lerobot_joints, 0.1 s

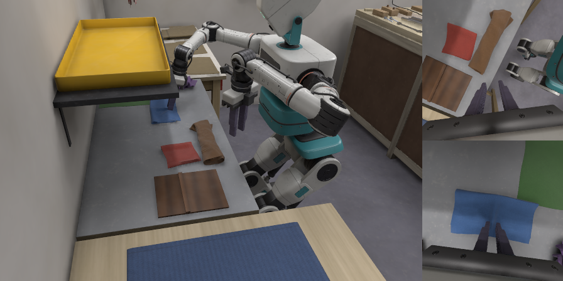R joints 97 45 -96 103 -99 80 -120, 526 -203 17, 26 -1 -97, -2 -100 0, 17. L joints 118 64 -92 122 116 -99 5, 343 245 142, 0 -9 -100, -83 -55 5, 35. Torso joints 210. Base. Camera 657 1172 756, -19 -80 -56, -97 22 1
{"right_j1.pos": 96.7, "right_j2.pos": 44.7, "right_j3.pos": -96.4, "right_j4.pos": 103.0, "right_j5.pos": -98.9, "right_j6.pos": 79.7, "right_j7.pos": -119.7, "right_grip.pos": 14, "left_j1.pos": 117.8, "left_j2.pos": 64.2, "left_j3.pos": -91.8, "left_j4.pos": 122.4, "left_j5.pos": 115.7, "left_j6.pos": -98.5, "left_j7.pos": 4.8, "left_grip.pos": 27, "t1.pos": 210.4, "forward.pos": 0.0, "left.pos": 0.0, "turn_left.pos": 0.0}

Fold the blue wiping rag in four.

{"right_j1.pos": 96.6, "right_j2.pos": 44.7, "right_j3.pos": -96.5, "right_j4.pos": 103.0, "right_j5.pos": -99.0, "right_j6.pos": 79.6, "right_j7.pos": -119.7, "right_grip.pos": 5, "left_j1.pos": 117.7, "left_j2.pos": 64.2, "left_j3.pos": -91.8, "left_j4.pos": 122.4, "left_j5.pos": 115.7, "left_j6.pos": -98.5, "left_j7.pos": 4.8, "left_grip.pos": 27, "t1.pos": 210.3, "forward.pos": 0.0, "left.pos": 0.0, "turn_left.pos": 0.0}
